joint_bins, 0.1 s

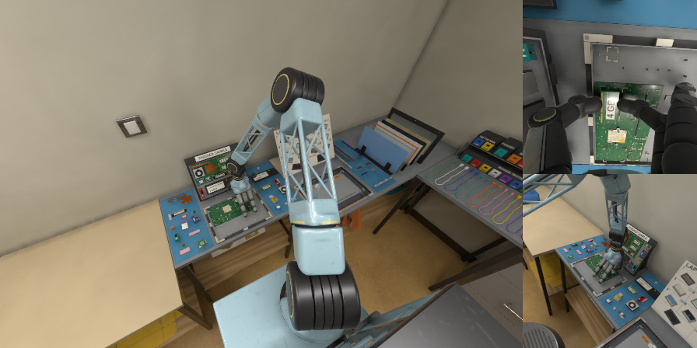R joints 25 54 28 109 -49 30 -145, 675 -31 20, 0 0 -100, -100 -5 0, 22, tips 0 -24 158, 30 113 166, 0 22 160, -30 116 164. Torso joints 562. Base. Camera 12 168 934, 62 -30 -72, -44 -90 0

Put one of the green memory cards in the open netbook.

127 128 127 128 128 127 130 33 128 128 128 128 128 128 128 128 128 128 128 128 128 128 128 128
